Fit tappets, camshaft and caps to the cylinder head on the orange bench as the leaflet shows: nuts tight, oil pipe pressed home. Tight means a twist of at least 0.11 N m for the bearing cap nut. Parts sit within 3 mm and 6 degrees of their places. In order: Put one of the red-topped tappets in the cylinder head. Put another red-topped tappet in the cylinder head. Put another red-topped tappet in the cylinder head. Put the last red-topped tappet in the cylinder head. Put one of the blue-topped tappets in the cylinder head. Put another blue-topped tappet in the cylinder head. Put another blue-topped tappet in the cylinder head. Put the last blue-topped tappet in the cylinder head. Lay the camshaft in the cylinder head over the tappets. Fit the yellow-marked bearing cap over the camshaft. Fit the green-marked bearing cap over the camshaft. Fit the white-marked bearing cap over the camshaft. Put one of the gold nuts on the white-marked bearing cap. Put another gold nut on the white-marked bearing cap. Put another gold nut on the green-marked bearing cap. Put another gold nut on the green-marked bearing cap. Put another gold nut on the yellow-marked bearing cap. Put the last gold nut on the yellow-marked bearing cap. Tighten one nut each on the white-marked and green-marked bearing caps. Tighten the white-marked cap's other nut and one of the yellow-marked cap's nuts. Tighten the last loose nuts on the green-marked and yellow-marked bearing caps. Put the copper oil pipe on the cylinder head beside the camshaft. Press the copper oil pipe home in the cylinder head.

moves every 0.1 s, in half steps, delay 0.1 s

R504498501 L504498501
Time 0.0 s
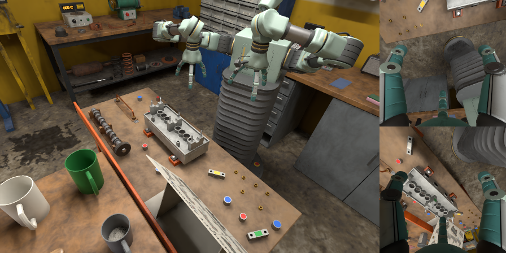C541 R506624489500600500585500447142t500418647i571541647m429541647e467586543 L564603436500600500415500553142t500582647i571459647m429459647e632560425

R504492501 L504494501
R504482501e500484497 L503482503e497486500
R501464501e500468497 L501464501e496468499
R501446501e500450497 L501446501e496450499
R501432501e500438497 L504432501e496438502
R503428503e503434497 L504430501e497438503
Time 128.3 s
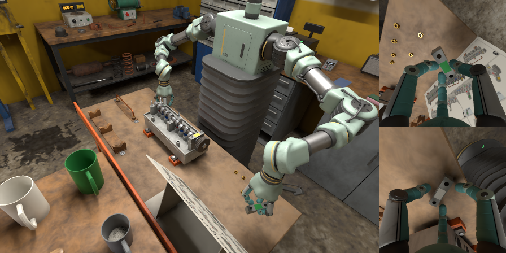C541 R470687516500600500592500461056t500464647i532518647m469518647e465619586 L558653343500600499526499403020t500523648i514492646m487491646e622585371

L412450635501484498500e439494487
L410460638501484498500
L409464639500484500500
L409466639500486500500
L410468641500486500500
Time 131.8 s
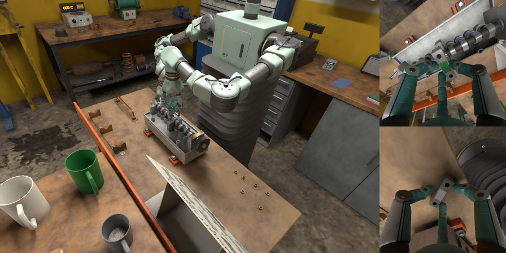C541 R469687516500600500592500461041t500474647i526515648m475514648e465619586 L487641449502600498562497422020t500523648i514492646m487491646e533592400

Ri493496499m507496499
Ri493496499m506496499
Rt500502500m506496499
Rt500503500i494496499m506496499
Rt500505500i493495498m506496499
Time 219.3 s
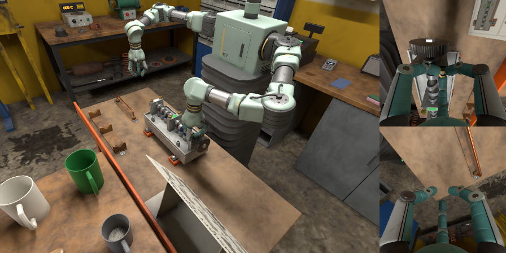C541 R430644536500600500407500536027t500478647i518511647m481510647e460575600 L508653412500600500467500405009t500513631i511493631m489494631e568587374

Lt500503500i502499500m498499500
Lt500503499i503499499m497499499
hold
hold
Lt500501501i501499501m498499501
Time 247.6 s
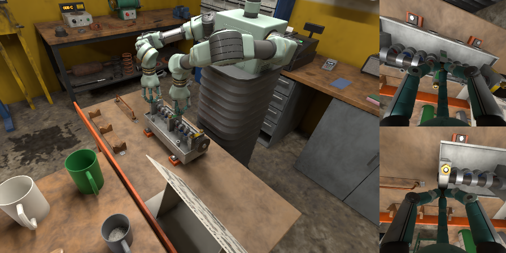C541 R457650476501600499524499403008t500488646i510506646m489506646e446602545 L493650452500600500600500493008t500512647i511494646m489494646e529554405

Lm514509492
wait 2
R503494500502498501500t500511494i486493491m514491491 Lt500491496i490506495m511507494
R503492500502494501500t500504498i495497497m505497497 L503494500502496501500t500497499i497502498m504502498
R503492500500484500500t500499500i501500500m499500500e495482493 L503494500502486501500t500501500i501500500m499500500
R503494500500470500500t500498500i502501500m498501500e493478499 L504494498500468500500t500502500i502499500m498499500
R504494501500434500500t500497500i502502500m497502500 L504496498500432500500t500503499i502498499m497498499
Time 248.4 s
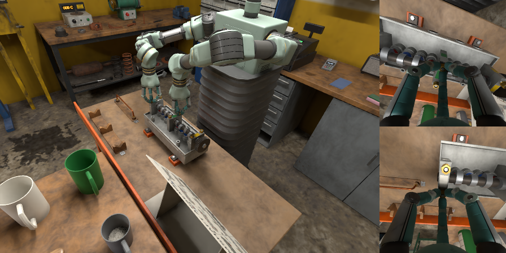C541 R457650476500600500529500404012t500486646i512507647m488506646e445600545 L493649452500600500600500497012t500514647i512493646m488493647e530554404

R504496501500400500500t500496500i503502500m497502500 L504498501500394500500t500504499i503498499m496498499e504528485
R503498500500374500500t500497500 L504498501500368500500t500505500i505497500m496497500
R503498500500364500500i503502500m498502500 L504498501500356500500i503498501
R503498500500360500500t500499500i503501500m498502500 L503498500500354500500t500502500
R504496501500360500500 L503498500500354500500
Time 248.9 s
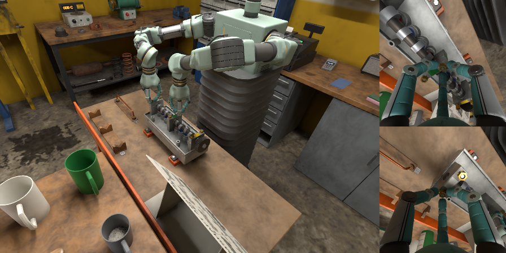C541 R457650476500600500587500451020t500482646i515509646m484509646e443592545 L493649452500600500571500570022t500519647i517490646m484490647e531559401

R504496501500360500500t500499500 L504498501500354500500
R503496500499360502500 L504496501499354502500
R503496500499360502500 L506498499500354500500
R503496500500360500500t500499501 L503496500500354500500
R503496500500362500500 L503498500500352500500
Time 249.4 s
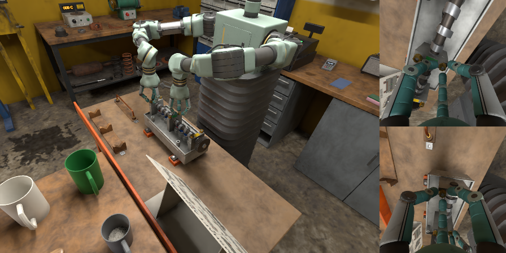C541 R457649476500600500587500549023t500481646i517510646m483510646e442584544 L493649452500600500473500596023t500520647i517490647m483490647e532566399

R503496500500362500500 L503496500500352500500
R503496500500362500500 L504498501500354500500
R504496501500360500500e498478496 L503496500500354500500
R506496499500360500500 L504498501500354500500
R503496500500360500500 L503496500500354500500
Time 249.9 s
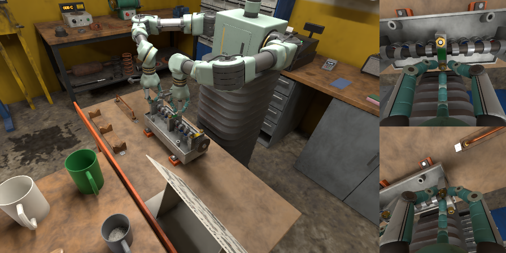C541 R457649476500600500505500600023t500480647i517510646m483510646e441578543 L493649452500600501403500523023t500520647i517490647m483490647e533573397

R503496500500360500500 L504498501498354499500
R503496500500360500500 L503498500498354499500
R503496500500360500500 L503498500498354499500
R503496500500368500500 L503496500500354500500
R503496500500406500500 L504496501500354500500
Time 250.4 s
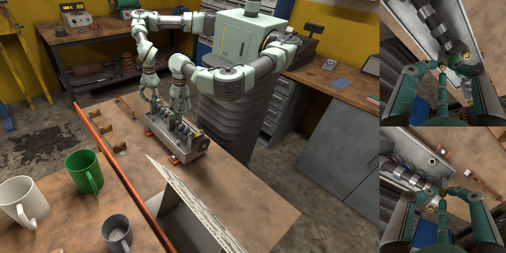C541 R457649476500600500417500556023t500480647i517510646m483510646e441571542 L493649452500600500433500426023t500520647i517490647m483490647e535582396

R503498500500450500500 L504498501499352502500
R504498501 L504498501499352502500
L503498500500362500500
L503498500500402500500
L503498500500446500500
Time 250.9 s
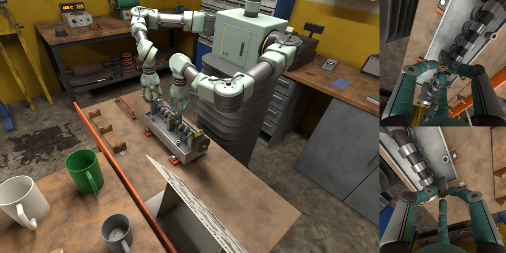C541 R457649476500600500404500528023t500480647i517510646m483510646e441570542 L493649452500600500530500405023t500520647i517490647m483490647e536592397

hold
hold
hold
hold
R503496500499496502500t500506500i496498500m504498500 L503498500500498500500t500495500i496502500m504503500
R503496500499494502500 L503498500500496500500
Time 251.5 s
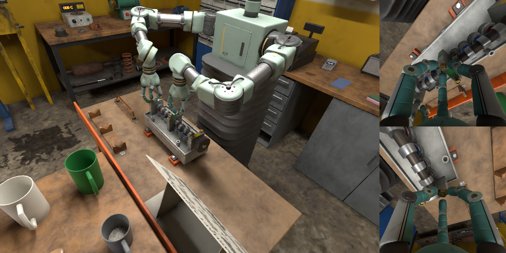C541 R457649476500600500404500528022t500481647i516509647m484509646e441570542 L493649452500600500544500410022t500519647i516491647m484490647e536593397

R503496500500496500500t500506500i496498500m504498500 L503498500500498500500t500495500i496503500m505503500
R503498500500500500500t500506500i496497500m504498500 L503498500500502500500t500495500i495503500m505503500
R503498500500504500500t500506500i496497500m504498500 Lt500495500m505503500
Rt500501499i496497500m504498500 L503496500500504500500t500499500i495503500m501500500
R503498500500504500500t500506497i494497497m505497497 Lt500495497i493504496m508504495
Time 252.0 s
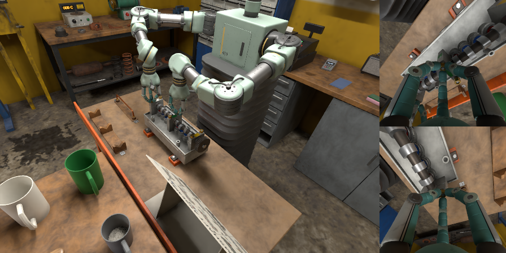C541 R457649476500600500404500527010t500488648i512507647m488507647e441570542 L493649452500600500544500410010t500513647i511494648m488493648e536592397

R503498500500504500500t500516491i482490488m518489488 L503498500500504500500t500484491i481511487m521512486
R503498500500508500500t500522487i476486481m523486482 L503500500500508500500t500477486i473515478m529517477
R503500500500520500500t500515492i484491489m516490489 L504502498500520500500t500486492i481511486m520512486
R503502500500556500500t500512493i483490488m517490488 L504502498500556500500t500486492i480511485m521512485e500494497
R503502500500598500500t500513492i482490487m518490487 L504502498500596500500t500486491i479512484m522512484
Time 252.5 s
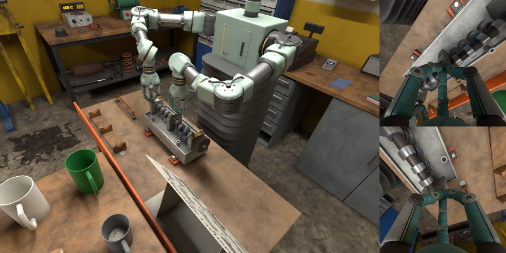C541 R457649476500600499408500539000t500494644i508504645m492505645e441571542 L493648453500600500533500406000t500507644i508496645m493496645e536591397

R503502500500630500500i481489486m519489486 L504502498500626500500t500485491i478512483m522513483
R503502500501642498500t500514491i480489485m520489485 L504502498500638500500t500484490i477513482m523513482
R503502500501646498500t500515490i479488484m521488484 L504502498500640500500t500483489i477513481m524514481
R504502501501646498500 L504502498500640500500i476514480m525514480
R504502501500646500500t500517489i478487482m522487482 L504502498500642500500t500482488i475514479m526515479
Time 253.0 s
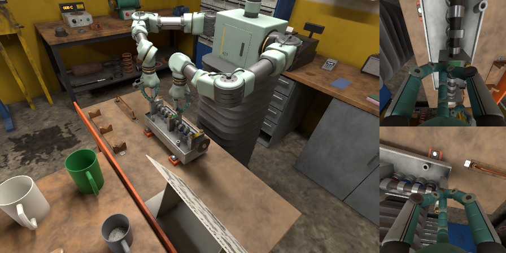C541 R457649476500600500481500598000t500494644i508504645m492505645e441577543 L493648453500600500443500418000t500507644i508496645m493496645e535583396

R504502501500646500500i477487482m523487482 L503502500500642500500i474514478m526515478
R506502499500646500500t500518488i476486481m524486481 L503502500500642500500t500481487i473515477m527516477
R506502499501646498500t500519487i475486479m525486479 L503502500500642500500t500480486i473515476m528516476
R506502499501644498500 L503502500500642500500t500479486i472516475m529517475
R504502498501644498500t500520486i474485477m526485477 L503502500500642500500
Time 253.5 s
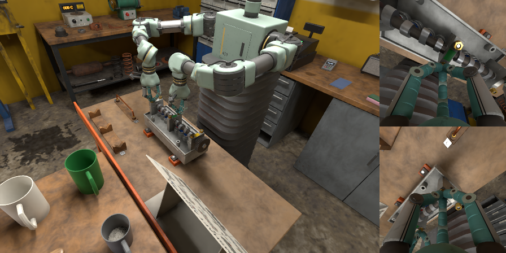C541 R457649476500600500576500566000t500494644i508504645m492505645e442585545 L493648452500600500400500506000t500507644i508496645m493496645e533573397

R504502498500646500500t500521485i473484476m527484476 L503502500500642500500
R504502498500646500500 L503502500502642501500
R504502498500646500500 L503502500502642501500
R504502498500646500500 L502502501502642501500
R504502498500646500500 L502502501500642500500
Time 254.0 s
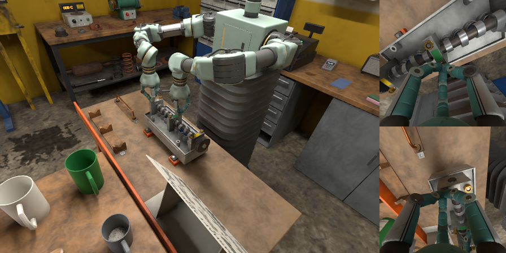C541 R457649476500600500594500467000t500494644i508504645m492505645e443593545 L493648452500600500453500588000t500507644i508496645m493496645e532565399

R504502498500646500500 L503502503500642500500
R504502498500646500500 L503502503500642500500
R504502498498642499500 L504502501500642500500
R504502498500620500500 L504502501500644500500
R504502498500592500500 L504502501500640500500
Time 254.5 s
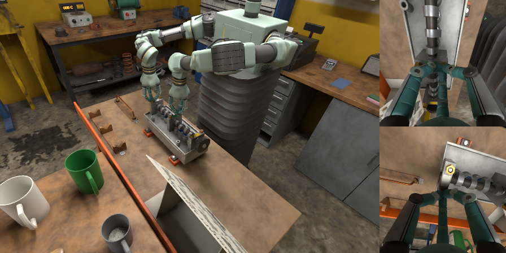C541 R457649476500600500522500402000t500494644i508504645m492505645e445601545 L493649452500600500551501586000t500507644i508496645m493496645e531558402

R504502498500556500500 L504502501501618498500
L504502501501592498500
L504502501501556498500
hold
hold
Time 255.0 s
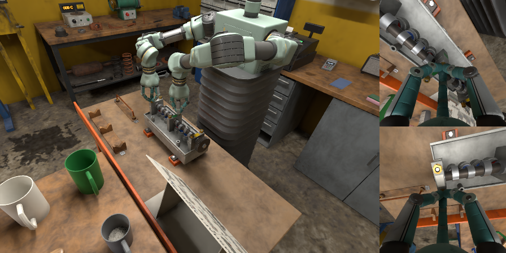C541 R457649476500600500498500400000t500494644i508504645m492505645e446603544 L493649452500600500591500541000t500507644i507496645m492496645e530555403

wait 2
Rt500519487i475486479m525485479 Lt500482488i475514479m526515478
Rt500507494i487493490m513492490 Lt500493495i487507490m513507490
Rt500492501i503502500m497501500 Lt500507501i504498499m497498499
Rt500486502i509506502m491505502 Lt500512503i510494502m490494502
R503500500t500485504i511508503m489507503 Lt500514503i511493502m489493502
Rt500486503m492505502 Lt500514503m492495502
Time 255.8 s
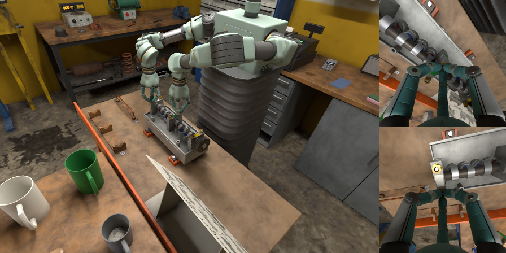C541 R457649476500600500498500400018t500482646i514508646m485508646e446603544 L493649452500600500591500541017t500517646i515492646m486492646e530556403

Rt500496501i504502501m497502501 L504498501t500504501i503498501
Rt500501500i501500500 Lt500499500
Ri499499500
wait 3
R504484501500490500500t500498500i502501500m499501500 L505482497500490503500t500502500i501499500m499499500
R506472502500474500500 L506470492499474502500
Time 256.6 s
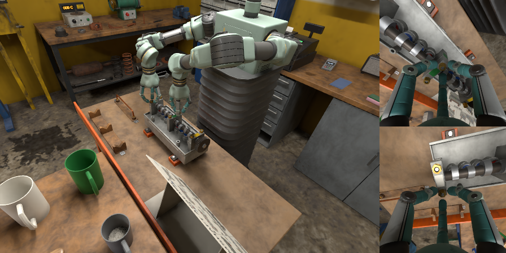C541 R457649476500600500498500400025t500480647i517510647m482510647e446603544 L493649452500600500591500540025t500520647i518490647m482490646e530555403

R507468503500444500500t500499500 L508466483500442500500
R509474505500414500500 L512474476500412500500i501500500
R511482506500390500500 L516482467500388500500
R512486507499376502500 L518488465500376500500
R512488507499372502500 L517490463500372500500
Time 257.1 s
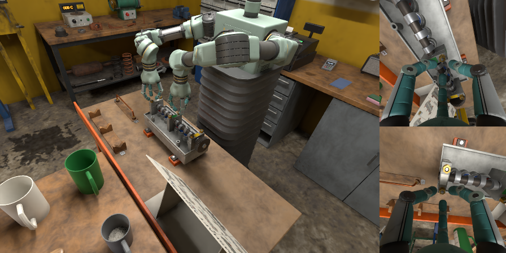C541 R458645477501600500548499412028t500478647i519511647m481511647e444595545 L495644448500600500559500581028t500522647i519489647m481489646e535554398

R512490507500370500500 L517494463500370500500
R512490507500370500500 L516494464500368500500
R514490508500370500500 L517494463500368500500
R514492508500370500500 L519494464500368500500
R514492508500370500500 L519494464500368500500
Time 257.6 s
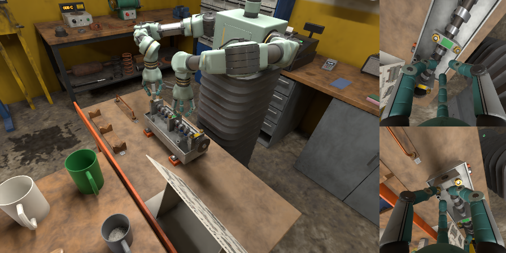C541 R460643479501600500599499487028t500478647i519511647m481511647e442587547 L498643440500600501468500595028t500522647i519489647m481489646e542558390

R512492507500370500500 L518494465498368499500
R512492507500370500500 L516494464498368499500
R511492509499370502500 L516494464498368499500
R511492509499370502500 L517494463499368502500
R511492509500370500500 L517494463499368502500
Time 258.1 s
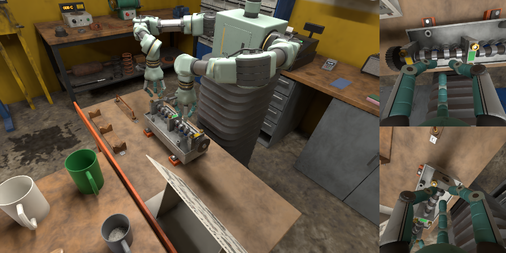C541 R462642480500600500568500573028t500478647i519511647m481511647e441579547 L501642433500600500404500528028t500522647i519489647m481489646e549563384

R514494508500370500500 L517494463499370502500
R514494508500370500500 L518494465500370500500
R514494508500370500500 L516496464500368500500
R511494509500370500500 L516494464500368500500
R511494509500368500500 L516494464498368499500
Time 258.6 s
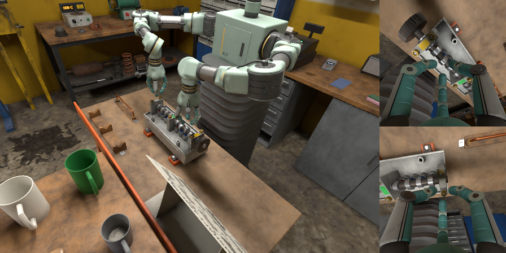C541 R464641482500600500480500598028t500478647i519511647m481511647e441572548 L503641425499600500422500437028t500522647i519489647m481489646e556569379

R512496507500368500500 L516494464498368499500
R512496507500368500500 L518496465500368500500
R512498507500370500500 L516496464500368500500
R511498509500372500500 L518498465500370500500
R511500509500380500500 L516502467498378499500
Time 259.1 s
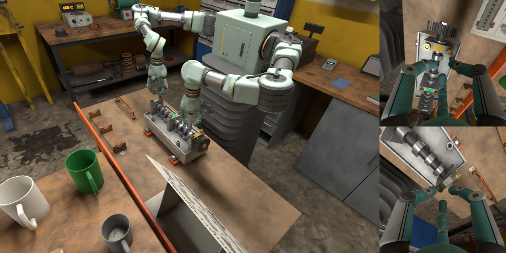C541 R466641483500600500408500540028t500478647i519511647m481511647e441566547 L506641417500600500507500400028t500522647i519489647m481489646e564575375

R511504509500392500500 L514506470498392499500
R508512506500420500500 L511516480500420500500
R506520505500450500500 L507522488500450500500
R503518503500476500500 L507522495500476500500
R503510500500488500500 L503512497500490500500
